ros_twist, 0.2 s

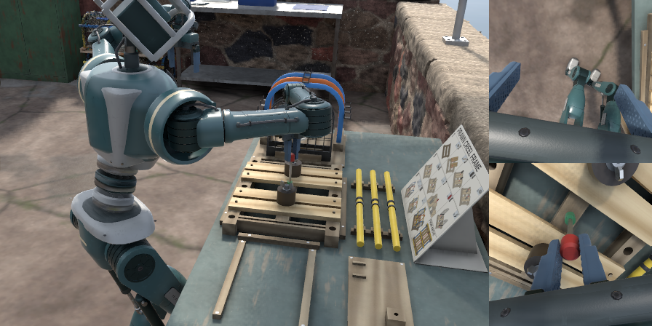R 496 -123 158, 0 0 -100, 100 -4 0, 21. L 400 363 359, 0 -1 -100, 26 -97 1, 110. Base. Camera -523 -1183 826, 56 71 -43, 79 -61 2

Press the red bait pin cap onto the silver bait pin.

right_twist: {linear: {x: -0.001, y: -0.001, z: 0.004}, angular: {x: 0.00, y: 0.00, z: 0.00}}
right_gripper: {position: 0.000}
left_twist: {linear: {x: 0.000, y: 0.000, z: 0.000}, angular: {x: 0.00, y: 0.00, z: 0.00}}
left_gripper: {position: 0.110}
cmd_vel: {linear: {x: 0.000, y: 0.000}, angular: {z: 0.00}}
